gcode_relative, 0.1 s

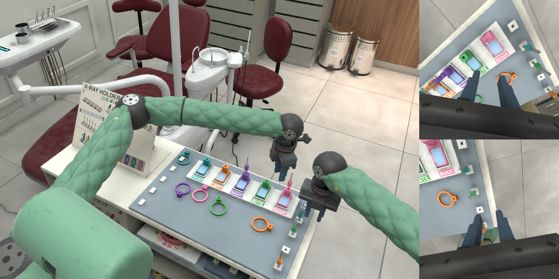R 666 -293 198, 2 1 -100, 1 -100 -1, 26. L 802 -138 180, -1 0 -100, -77 -64 0, 34. Base. Camera -75 -323 1055, 68 36 -64, 48 -88 1

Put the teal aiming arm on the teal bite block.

T1 G91 G1 X-17.7 Y-10.7 Z0.1
T2 G91 G1 X-8.0 Y-23.4 Z-5.8 A-0.2 B0.0 C-8.4 S34.1
